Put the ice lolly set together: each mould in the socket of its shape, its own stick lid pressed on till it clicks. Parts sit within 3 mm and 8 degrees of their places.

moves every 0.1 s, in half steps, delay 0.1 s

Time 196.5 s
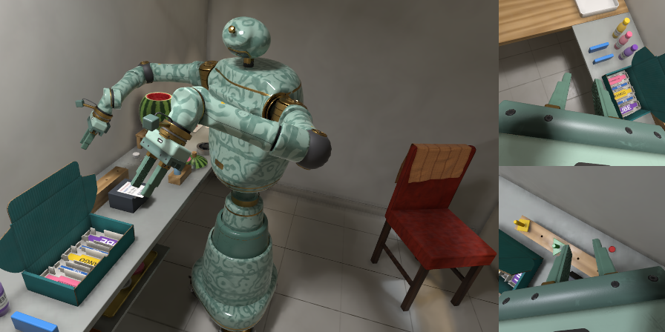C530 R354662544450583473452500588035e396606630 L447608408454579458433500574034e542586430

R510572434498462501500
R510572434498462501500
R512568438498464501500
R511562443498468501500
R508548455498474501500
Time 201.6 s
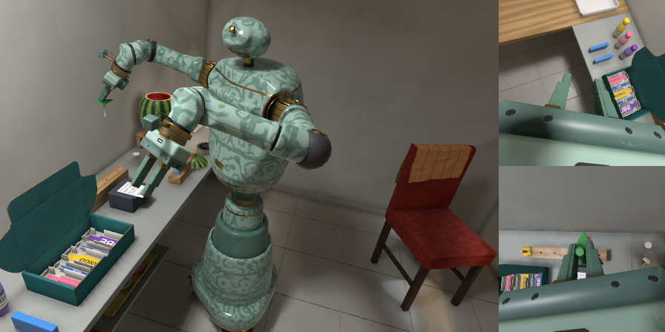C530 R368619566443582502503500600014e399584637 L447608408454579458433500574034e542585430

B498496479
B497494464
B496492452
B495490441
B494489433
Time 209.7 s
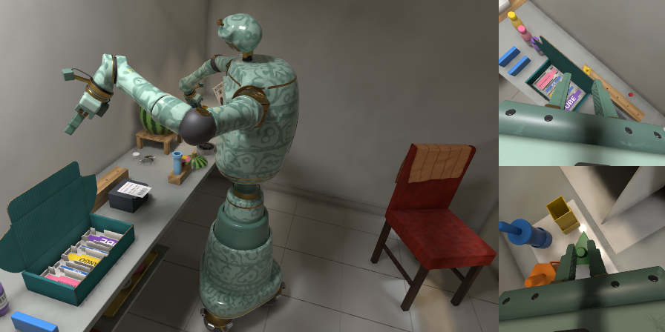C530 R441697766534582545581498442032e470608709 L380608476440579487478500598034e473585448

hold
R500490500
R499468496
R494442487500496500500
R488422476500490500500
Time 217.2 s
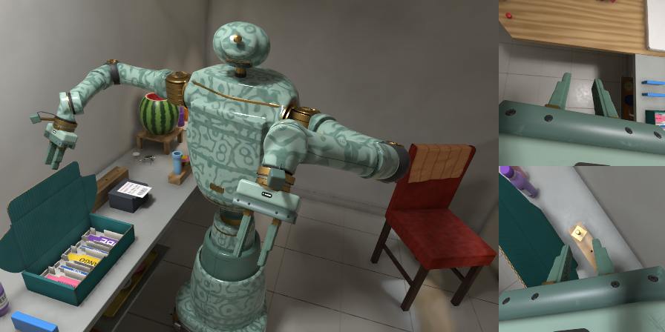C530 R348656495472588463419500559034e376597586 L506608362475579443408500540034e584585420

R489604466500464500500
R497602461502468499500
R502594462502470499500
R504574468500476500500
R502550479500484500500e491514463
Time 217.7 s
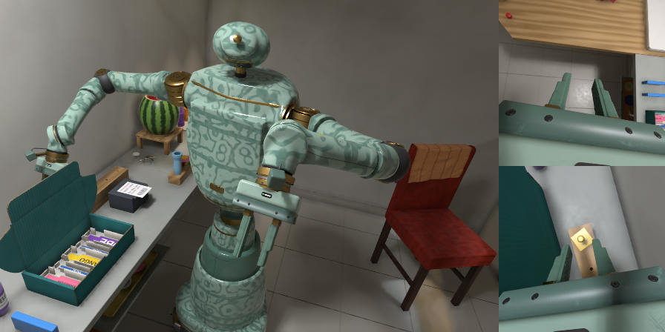C530 R346683486485589457405500532034e371603575 L506608362475579443408500540034e584585420

R502524489500492500500
R502506496498496501500
hold
hold
hold
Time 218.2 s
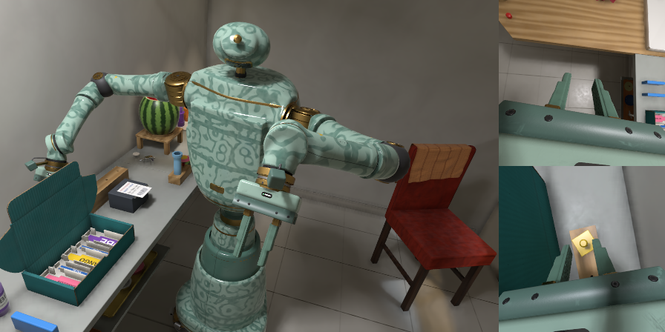C530 R346688484488589456404500527034e370605570 L506608362475579443408500540034e584585420

hold
R498516497
R497534492
R496544491
R496544488
R498540490502500499500
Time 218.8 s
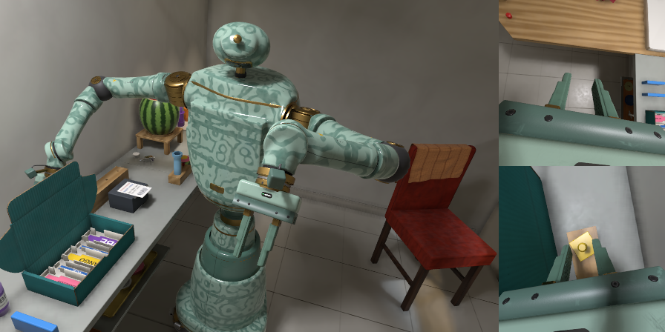C530 R346695482488589456404500527034e370607566 L506608362475579443408500540034e584585420

R498532494
R498518497
hold
hold
R500500500500500500466
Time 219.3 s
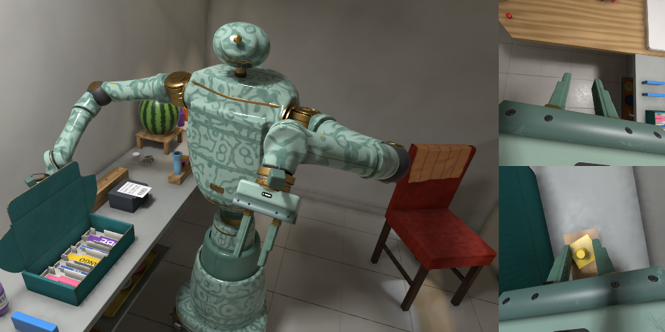C530 R345701481488589457404500527034e370611562 L506608362475579443408500540034e584585420

hold
hold
R501500502
R501496502
R501476502
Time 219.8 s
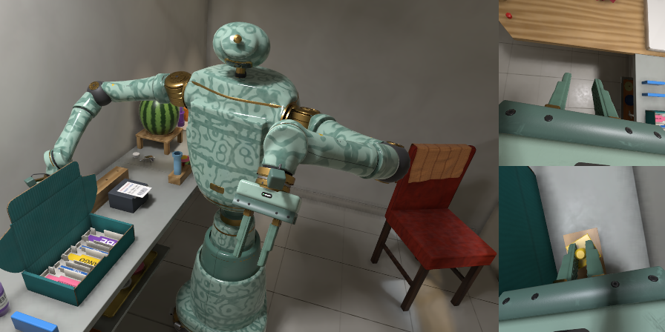C530 R345701481488589457404500527014e370611562 L506608362475579443408500540034e584585420

R500452500
R500436500
R500424500
R500414500
R501406502
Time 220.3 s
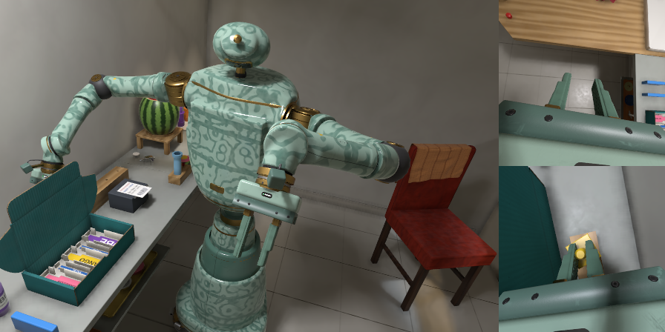C530 R345686481488589457404500527014e370606567 L506608362475579443408500540034e584585420

R507400503500498500500
R512396506
R520396511500498500500
R526398513
R530400515499496498500
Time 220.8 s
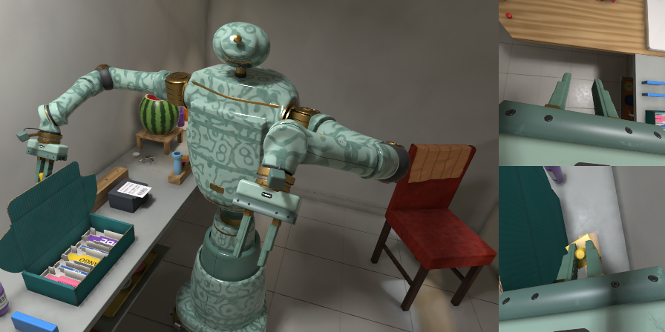C530 R347662482488589456403500526014e371599575 L506608362475579443408500540034e584585420

R532400517
R535400519
R535402519502498499500
R534406517502496499500
R533412516
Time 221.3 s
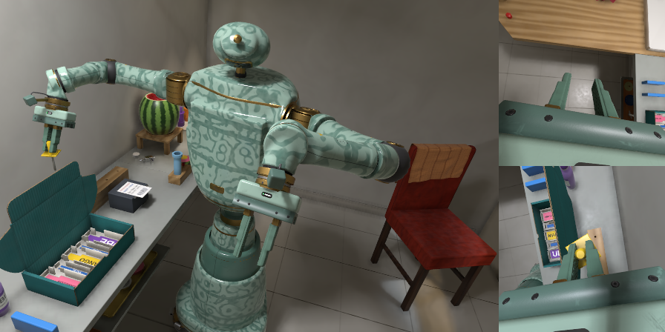C530 R357632488489589456403500523014e374595582 L506608362475579443408500540034e584585420

R525430512
R516452508
R508476504500498500500
hold
hold
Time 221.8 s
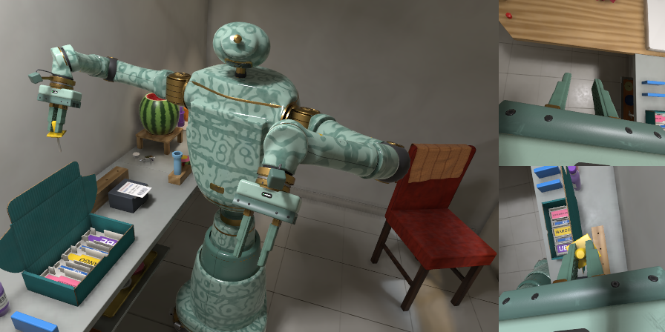C530 R361619490490589456402500522014e374593582 L506608362475579443408500540034e584585420

hold
B499500500
B497499499
B494497498
B491496498
B487494497
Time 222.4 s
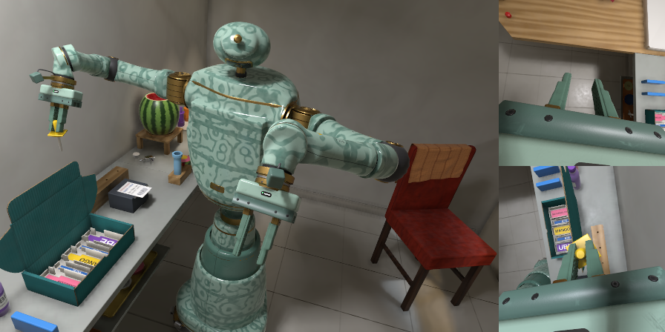C530 R361619492490589456402500522014e374593584 L505608363475579444409500540034e584585421

B484493496
B481492495
B478490494
B475489493
B472488492
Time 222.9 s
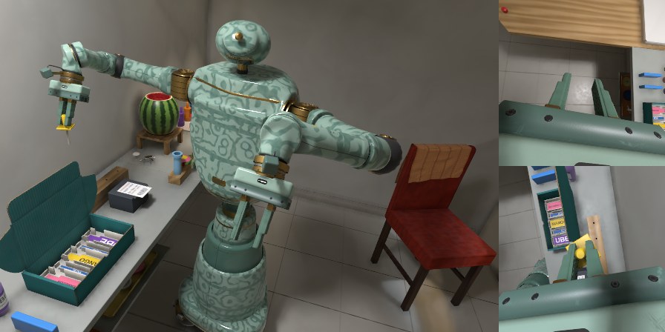C530 R362619505489589456403500524014e376593596 L504608374474579444409500542034e583585430

B469486491
B466485491
B463484491
B460483490
B458482488
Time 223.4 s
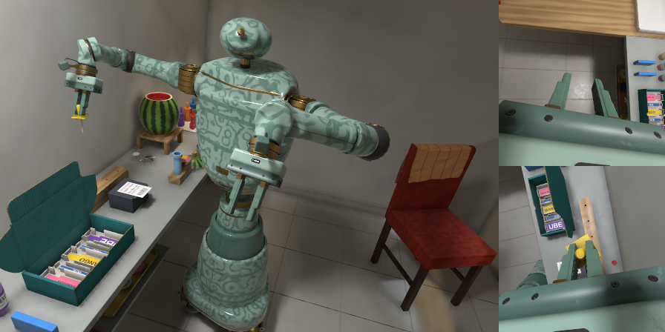C530 R364619530488589457404500527014e381593619 L501608394472579445411500545034e582585446

B456481488
B454480488
B452479487
B450479486
B448478486
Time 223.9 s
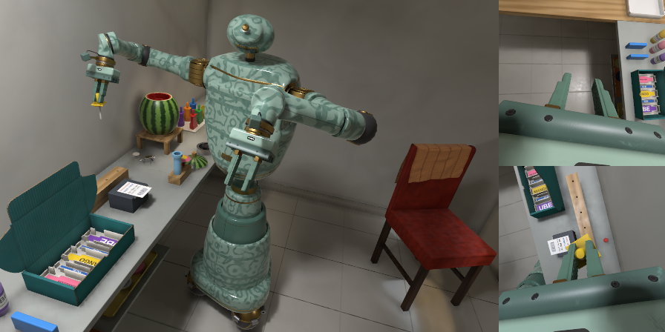C530 R367619559486589457405500531014e389593650 L499608418470579446413500549034e582585468

B447477486
B446477485
B444476485
B443476485
B442475485
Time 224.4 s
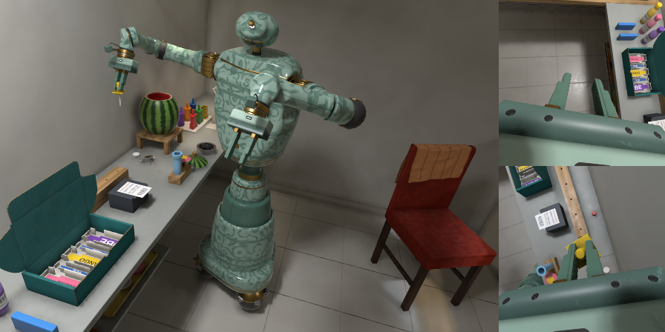C530 R375619602483589458407500537014e400593687 L497608453467579448416500554034e583585495

B441475484
B441475484
B441475484
B440474484
B440474484
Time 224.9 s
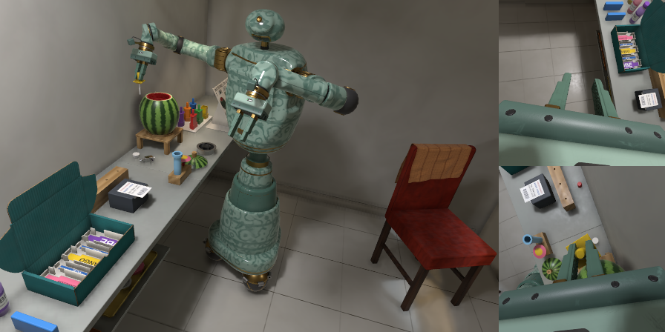C530 R384619644481589459409500542014e415593727 L498608487464579450419500559034e586585525

B441475484
B441475484
B441475484
B442475485
B444476485
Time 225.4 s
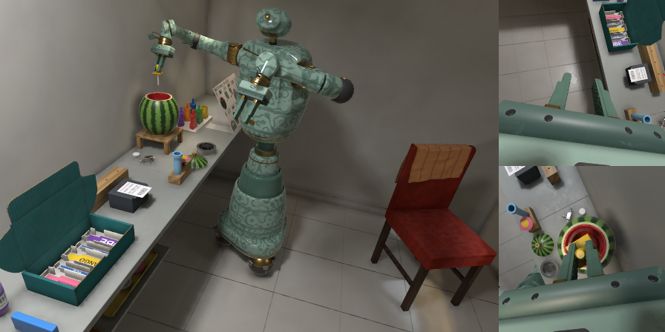C530 R396619685478589460412500547014e432593767 L500608522461579452423500564034e591585554

B445476485
B446477485
B447477486
B448478486
B450479487
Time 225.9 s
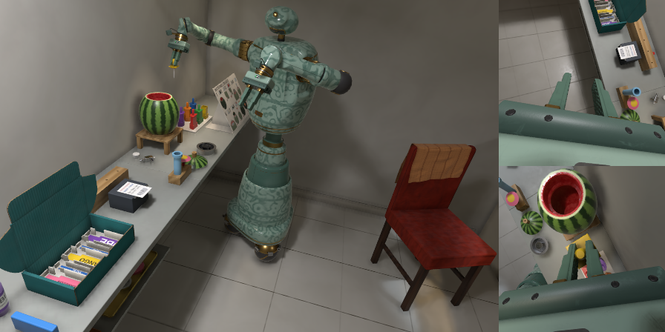C530 R410619722476589462415500552014e450593802 L505608554458579454426500568034e597585581

B453480487
B455480488
B457481489
B459483489
B462484489
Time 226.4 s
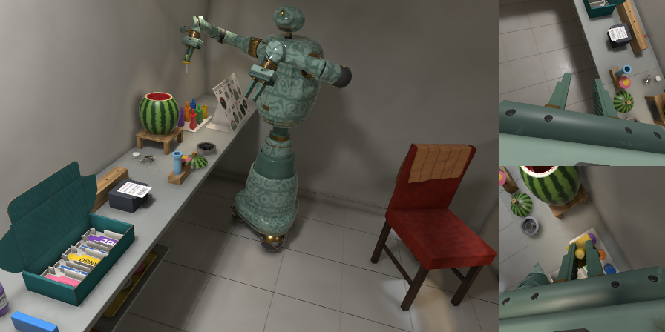C530 R422619753475589463417500556014e467593832 L510608581456579456429500571034e603585604

B464484490
B467485492
B470487492
B473489493
B476490493
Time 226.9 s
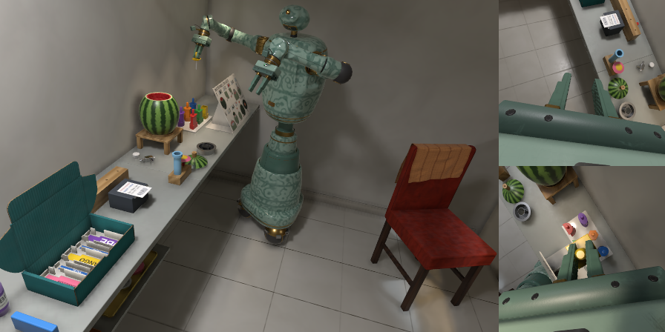C530 R433619775473589463419500559014e480593853 L514608600455578458432500573034e608585621

B479491494
B482492495
B485493496
B488494497
B492496498
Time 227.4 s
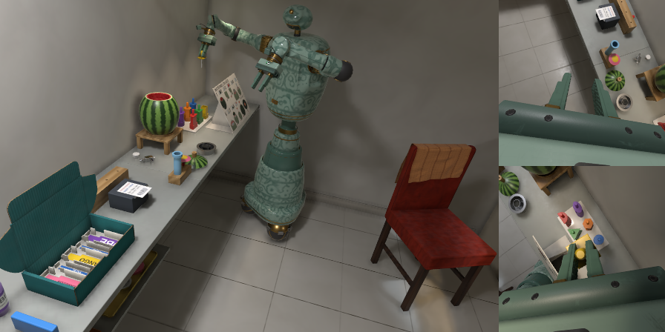C530 R439619788473589464420500560014e488593865 L517608611454579459433500575034e612585630

B495498499
hold
hold
hold
hold
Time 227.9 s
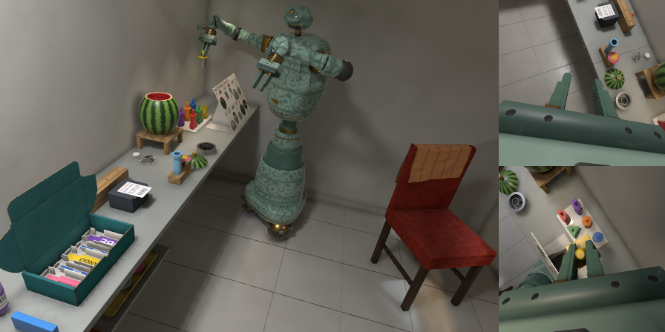C530 R440619789473589464420500561014e490593868 L517608612454579459434500575034e612585633

hold
R504524499
R507552500
R512580499500498500500
R514598500
R516610501
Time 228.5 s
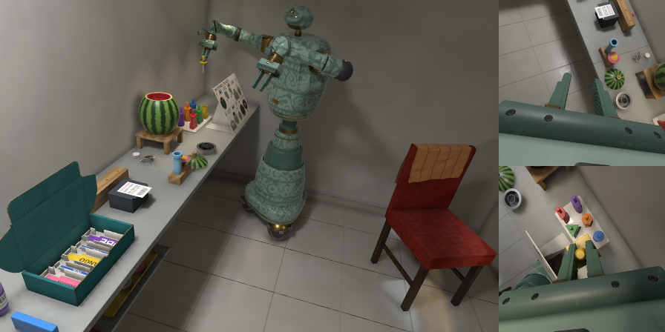C530 R441629789473589464420500560014e492595870 L517608612454579459434500575034e612585632

R517612500498498501500
R517612500
R516610498500498500500
R514608500
R514600500500498500500
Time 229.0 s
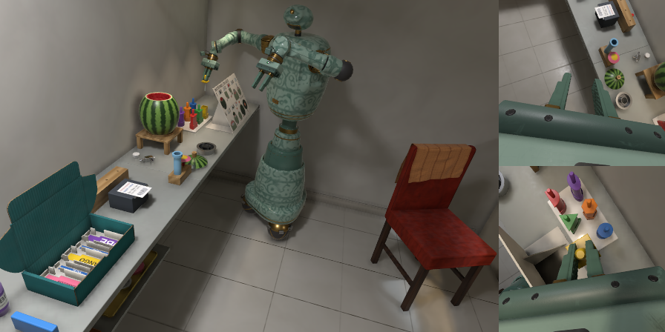C530 R445659789473589463419500559014e494597871 L517608613454579459434500575034e612585632

R513578501
R510552500
R506526501
hold
R500500500
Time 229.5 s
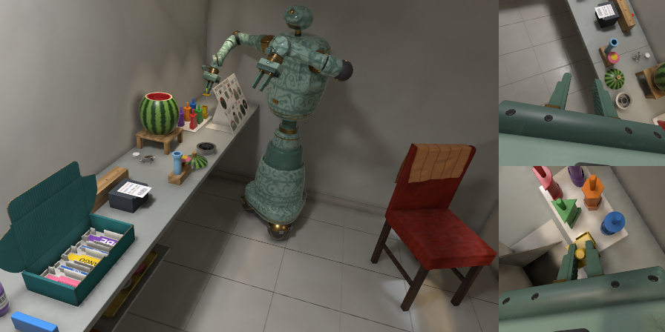C530 R448678789474589463419500558014e491600869 L517608613454579459434500575034e612585633

hold
R498500497
R490508485
R482520474503500500500
R486540480
R494554492
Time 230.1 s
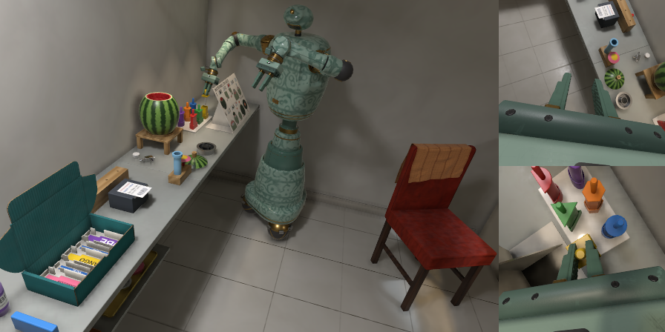C530 R446680786474589464419500558014e488602866 L517608613454579459434500575034e612585632

R500554500e485514482
R501546502e487508485
R500534500
R501528502
R501528502
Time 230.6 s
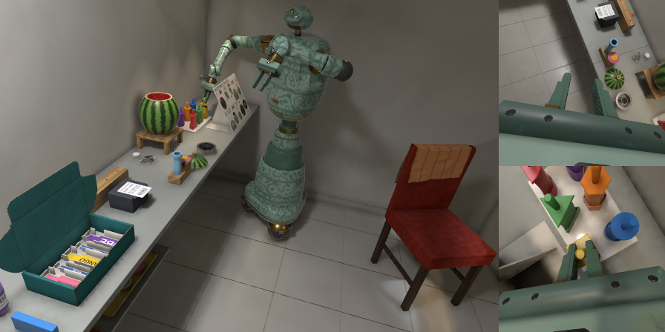C530 R445693785474590464419500559014e484606861 L517608613454579459434500575034e612585633

R500530500
R500530500
R501536502
R500540503
R494504499500500500500
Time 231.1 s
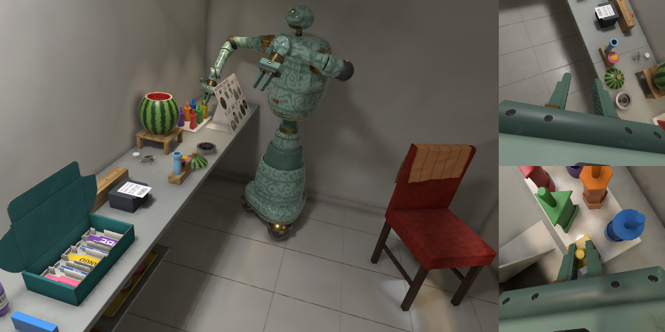C530 R445697785472589463419499559014e483608860 L518608613453578459434500575034e612585633

hold
hold
hold
hold
R497502500
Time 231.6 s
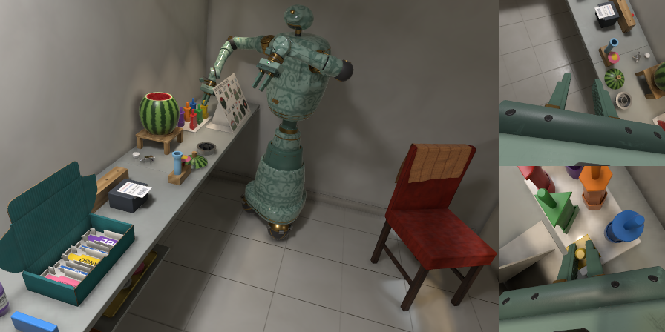C530 R445697785472589463419499558014e483608860 L518608613454578459434500575034e612585632

R498494501
R501484502500500497500
R501476502
R504478502502500499500
R503486500502500499500
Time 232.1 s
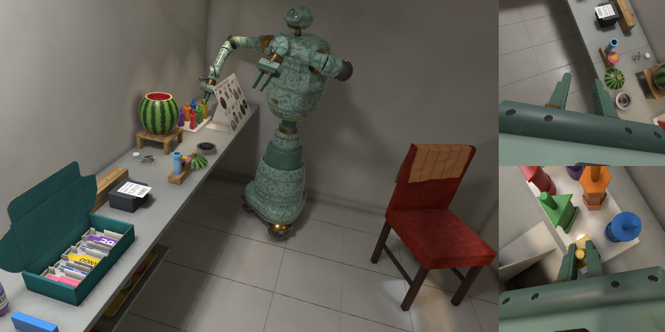C530 R445694785474589463419500558014e484606861 L517608612454579459434500575034e612585632

hold
hold
hold
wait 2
R502500503
R502500506
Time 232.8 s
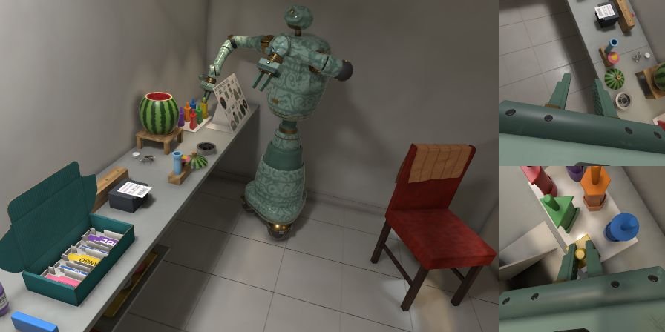C530 R445692785474589463419500558014e484606861 L517608612454579459434500575034e612585632

hold
hold
hold
R502510503
R502518503504500499500
R504520502
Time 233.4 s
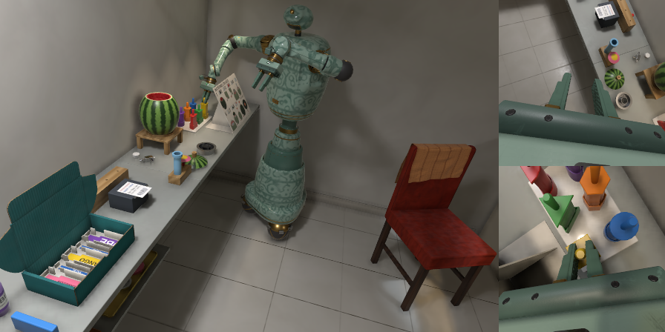C530 R445693785474589463419500558014e485606862 L517608612454579459434500575034e612585632

R504518502504500499521
hold
hold
R500500500
R500496500
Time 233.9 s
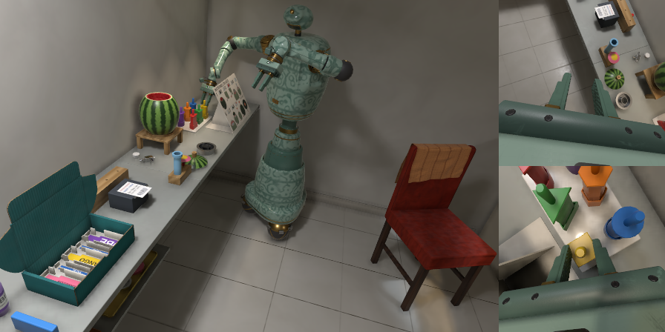C530 R446697786474590465419499558035e484607860 L517608613454579459434500575034e612585633

R501480502
R502458503
R502436503498500501500
R497418500495500503500
R488410489490500507500
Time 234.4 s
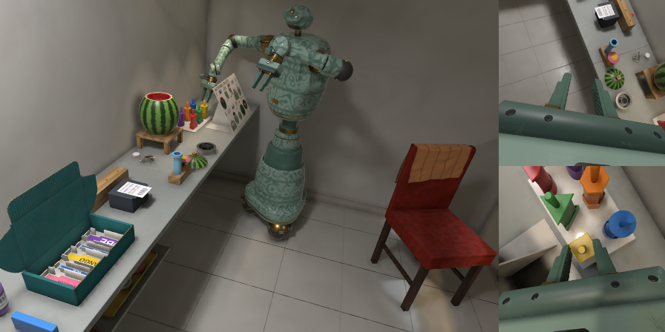C530 R446689786474590465419499558035e486604863 L517608613454579459434500575034e612585633

R475410478487500509500
R470416475484500509500
R470422475484500509500
R477440482489500508500
R485460489492500506500
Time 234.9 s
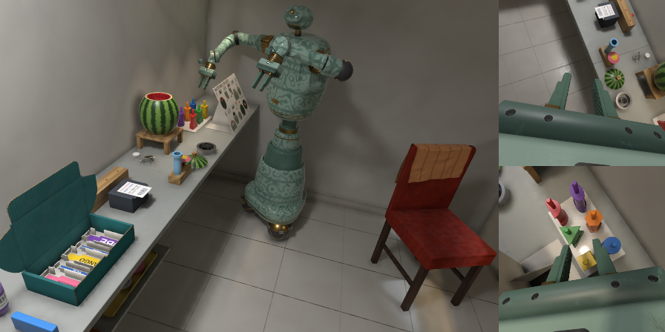C530 R440666781467583455419500559035e490600867 L517608612454579459434500575034e612585632

R493480493
hold
R500498500
hold
hold
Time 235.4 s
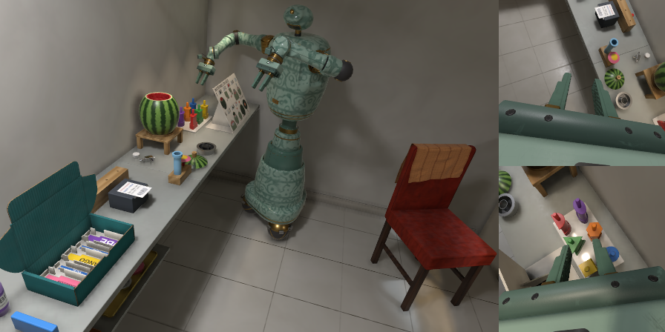C530 R437660779465580452419500559035e490599868 L517608612454579459434500575034e612585633

hold
hold
hold
hold
hold
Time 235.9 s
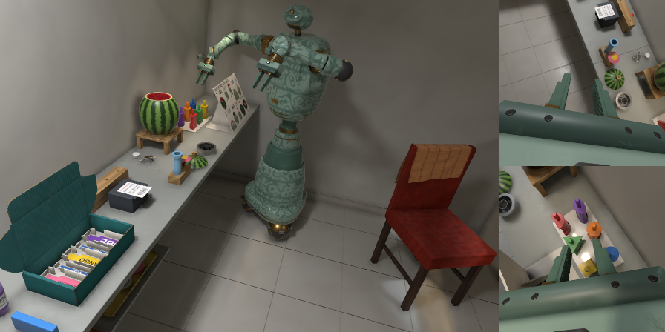C530 R437660779465580452419500559035e490599868 L517608612454579459434500575034e612585632

done
